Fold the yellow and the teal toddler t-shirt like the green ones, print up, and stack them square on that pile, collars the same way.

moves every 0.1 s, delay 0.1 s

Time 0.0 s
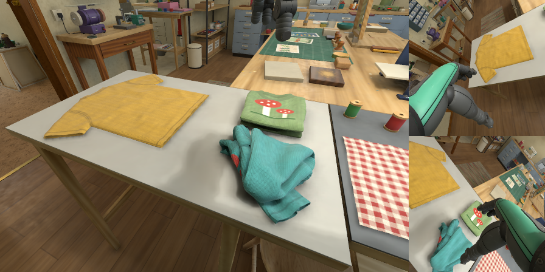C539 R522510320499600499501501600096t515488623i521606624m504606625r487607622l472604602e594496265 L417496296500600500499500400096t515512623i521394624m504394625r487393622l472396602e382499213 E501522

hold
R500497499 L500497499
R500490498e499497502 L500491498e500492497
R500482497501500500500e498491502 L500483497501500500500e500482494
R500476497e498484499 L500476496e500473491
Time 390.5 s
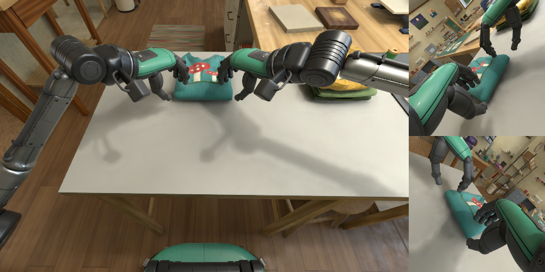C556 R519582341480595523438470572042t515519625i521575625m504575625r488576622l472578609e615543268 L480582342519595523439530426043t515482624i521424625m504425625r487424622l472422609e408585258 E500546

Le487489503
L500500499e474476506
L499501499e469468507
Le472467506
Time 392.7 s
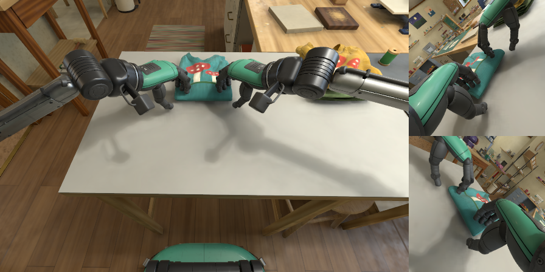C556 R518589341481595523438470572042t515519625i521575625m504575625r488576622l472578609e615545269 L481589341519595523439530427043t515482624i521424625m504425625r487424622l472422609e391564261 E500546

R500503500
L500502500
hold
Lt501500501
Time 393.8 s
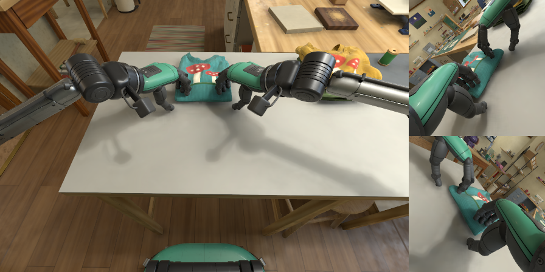C556 R518591341481595523438470572041t514519623i521575625m504575625r488576622l472578609e614546269 L481590341519595523439530427041t515481624i521424625m504425625r487424622l472422609e391564262 E500546

hold
Rt501500501i500497500m500497500r500497500l500498500 Lt501498500i500502500m500502500r500504500l500502500
R499503502501501501500t501503501i500495500m500495500r500495500l500495500 L501503501501499498500t500496500i500504500m500505500r500506500l500504500
R499503503502501502500m500495500r500495500 L502503502502499497500l500504500
R498503503503500503500t500504500i500495500m500495500r500495500l500495500 L502502503503500497500t500496500i500504500m500505500r500506500l500505500
R498503503504500503500t500504500i500495500m500495500r500495500l500495500 L502502503504500497500t500497500i500503500m500505500r500506500l500505500
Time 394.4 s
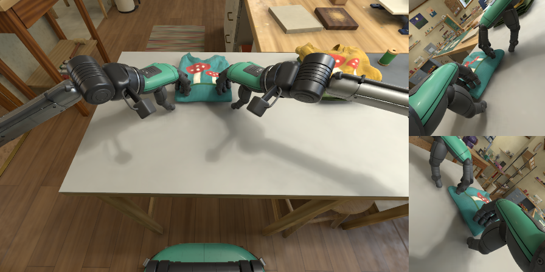C556 R518591342480595524439469572035t515521624i521571625m504571625r488572622l472574609e614546269 L481591342521595524440532427035t515478624i521427625m504428625r487429622l472426609e391565261 E500546

R498503502504500504500t500504500i500495500m500495500r500495500l500495500 L501502503504500497500t500497500i500503500m500505500r500506500l500505500
R499503502504500504500i500495500m500495500r500495500l500495500 L502502502504500496500t500497500i500503500m500505500r500506500l501505500
R499503503505500504500t500503501i500495500m500495500r500495500l500495500 L502502502505500495500i500503500m500505500r500506500l501506500
R499503503506500505500t500503501i500495500m500495500r500495500l500495500 L501502502506500495500t500498500i500503500m500505500r500506500l500506500
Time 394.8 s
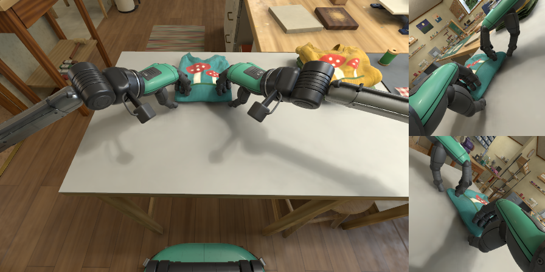C556 R517591342475593529440462570024t515527624i521566625m504566625r488566622l472569609e615548267 L482591343525593529441538429026t515474624i521431625m504434625r487436622l472431609e391566259 E500546

R498503503507500506500t500503500i500495500m500494500r500495500l500494500 L501502503506500495500t500498501i500503501m500505500r500506499l500505500
R498503502506500506500t500504500i500495500m500494500r500495500l500494500 L501502503506500494500t500498501i500503501m500505500r500506499l500505500
R498502502504500504500t500504500i500494500m500494500r500495500l501494500 L502501502504500496500t500498501i500504500m500505500r500506500l500506500
R499501502i500494500m500494500r500495500l501494500 L502501502t500496500i500506500m500505500r500505500l500506500
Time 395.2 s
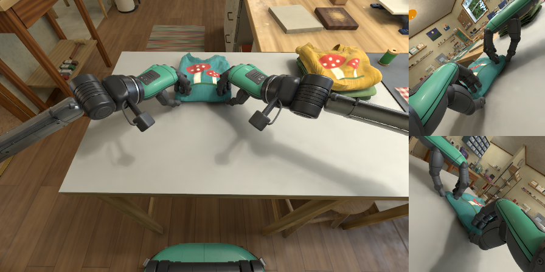C556 R516591344469588536443452567013t515532624i521560626m504560626r488560622l472562609e615552265 L483591344531588536444548432018t515470624i521435626m504440625r487443621l472438609e390568256 E500546

R498500503t500504500i500494499m500494499r500495500l500494500 L502500503t500496500i500506500m500505500r500505500l500506500
R498500503t500505500i500493499m500493499r500495500l500494500 L502499503t500495500i500505500m500506500r500506500l500506500
R498499503m500493499r500494500l500494500 L502499503t500495500i500506500m500506500l500506500
R499499502t500506499i500495499m500493499r500494500l500494500 L502499502t500495500i500506500m500506500l500506500
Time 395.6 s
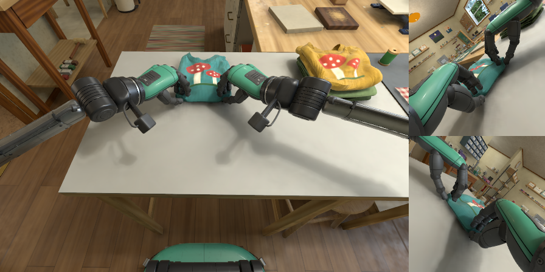C556 R515591344468587538444450566005t515534625i521554626m504554626r488554622l472554610e615553264 L484591344532587538444549433008t515466624i521441626m504445626r487450622l472445610e390569256 E500546

R499500501t499502499i500494499m501493499r500494500 Lt499494500i500506500m500506500
Lt499494500i500507499m500506499
Ri500494498 Lt499493500i500507499
Rt501521493i499492496m500493496 Lt499491499i500506498
